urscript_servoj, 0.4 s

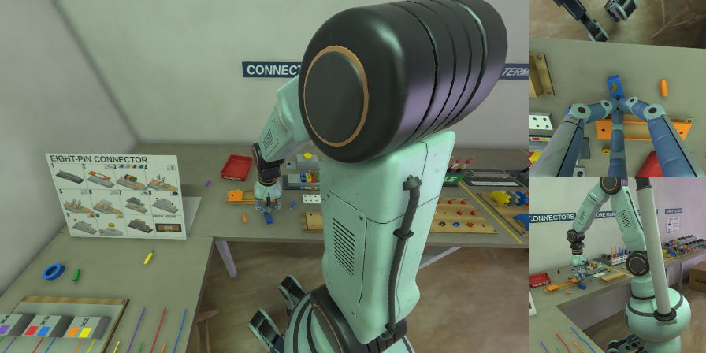R joints 21 2 129 6 39 -43, 303 -122 61, -1 0 -100, 95 30 -1, 0, tips 0 -8 146, 7 4 146, -7 4 146. Torso joints 157. Base. Head -45 45. Camera 39 153 609, 50 -50 -71, -70 -71 0
servoj([0.3697, 0.0375, 2.2485, 0.1083, 0.6831, -0.7537])
rq_move(255)
set_thumb([0.000, -0.008, 0.146])
set_index([0.007, 0.004, 0.146])
set_middle([-0.007, 0.004, 0.146])
set_torso([0.157])
set_base([0.000, 0.000, 0.0000])
set_head([-0.7789, 0.7879])

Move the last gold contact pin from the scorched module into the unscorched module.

servoj([0.3666, 0.0544, 2.2547, 0.1104, 0.6599, -0.7540])
set_thumb([0.000, 0.005, 0.139])
set_index([-0.008, -0.005, 0.136])
set_middle([0.008, -0.006, 0.135])
